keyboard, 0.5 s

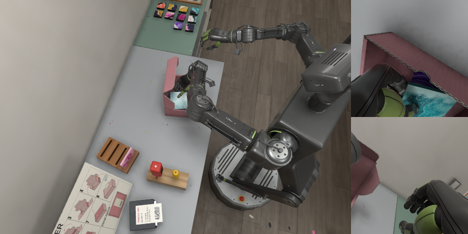R 147 949 854, -48 86 14, -83 -50 26, 23, tips 15 28 125, 21 66 125, 4 66 125, -13 66 121, -27 68 109. L 12 1123 665, -58 63 -51, -8 -66 -74, 10, tips 14 -30 125, 19 -55 126, 4 -55 125, -12 -57 122, -27 -52 109. Base. Camera 2025, -1 90 43, 100 1 0

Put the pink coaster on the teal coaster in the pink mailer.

L> d7 r29 w14 i8 q2 z16 thumb 0 3 0 index 1 -6 0 middle 0 -7 0 ring -1 -10 0 little 0 -12 0
